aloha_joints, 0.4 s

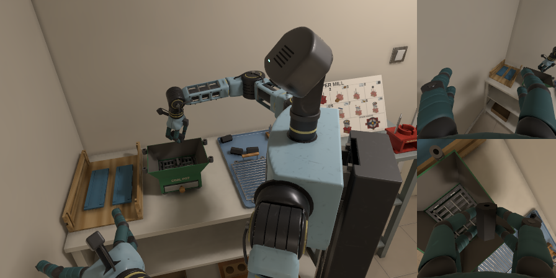R joints 91 54 -94 87 -108 85 -49, 569 -357 217, 20 -25 -95, -14 -96 22, 29, tips 19 -22 131, 19 23 131, -19 23 131, -19 -22 131. L joints -1 41 69 132 -80 89 -98, 368 393 490, 88 -43 -21, -43 -90 6, 112, tips 19 66 131, 19 -66 131, -19 -66 131, -19 66 131. Torso joints 804. Base. Camera 52 622 897, 30 -79 -54, -95 -32 -6
[-0.020, 0.712, 1.196, 2.306, -1.403, 1.552, -1.712, 1.00, 0.019, 0.066, 0.131, 0.019, -0.066, 0.131, -0.019, -0.066, 0.131, -0.019, 0.066, 0.131, 1.585, 0.951, -1.637, 1.521, -1.884, 1.484, -0.859, 0.26, 0.019, -0.022, 0.131, 0.019, 0.023, 0.131, -0.019, 0.023, 0.131, -0.019, -0.022, 0.131, 0.804, 0.000, 0.000, 0.000]

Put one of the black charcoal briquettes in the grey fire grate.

[-0.020, 0.711, 1.197, 2.306, -1.402, 1.553, -1.712, 1.00, 0.019, 0.066, 0.131, 0.019, -0.066, 0.131, -0.019, -0.066, 0.131, -0.019, 0.066, 0.131, 1.584, 0.753, -1.649, 1.311, -1.816, 1.500, -1.384, 0.12, 0.019, -0.017, 0.129, 0.019, 0.016, 0.128, -0.019, 0.013, 0.129, -0.019, -0.014, 0.129, 0.804, 0.000, 0.000, 0.000]
